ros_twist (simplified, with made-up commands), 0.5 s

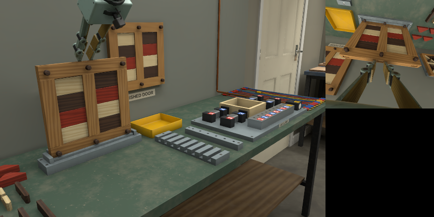R 933 364 348, 73 -1 -69, 1 100 0, 30. Base. Camera 87 803 412, 71 -65 -28, -69 -73 -3

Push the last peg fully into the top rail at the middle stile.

twist: {linear: {x: -0.007, y: 0.011, z: -0.001}, angular: {x: 0.00, y: 0.00, z: 0.00}}
gripper: {position: 0.030}
cmd_vel: {linear: {x: 0.000, y: 0.000}, angular: {z: 0.000}}
